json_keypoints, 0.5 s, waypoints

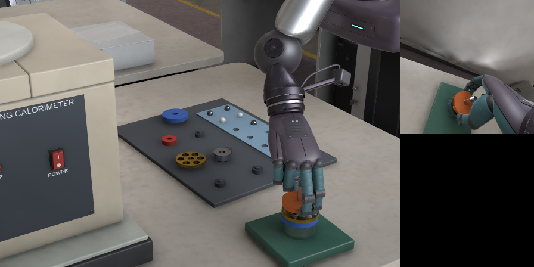R 494 375 83, 0 0 -100, 31 95 0, 51, tips 15 12 124, 24 78 125, 6 79 125, -10 43 55, -22 42 51. Base. Camera 1063 1104 631, -42 -80 -43, -88 47 -1
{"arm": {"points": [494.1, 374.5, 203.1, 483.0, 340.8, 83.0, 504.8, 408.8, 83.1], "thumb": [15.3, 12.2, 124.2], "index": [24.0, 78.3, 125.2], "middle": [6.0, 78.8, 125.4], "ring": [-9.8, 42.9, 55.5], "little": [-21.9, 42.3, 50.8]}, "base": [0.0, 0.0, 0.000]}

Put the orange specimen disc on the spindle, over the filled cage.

{"arm": {"points": [494.0, 374.7, 200.6, 480.7, 333.6, 80.5, 507.2, 416.3, 80.7], "thumb": [15.2, 6.4, 124.3], "index": [24.0, 87.7, 125.3], "middle": [6.3, 88.2, 125.5], "ring": [-9.8, 41.9, 58.5], "little": [-20.9, 39.3, 54.8]}, "base": [-0.1, -0.2, 0.000]}
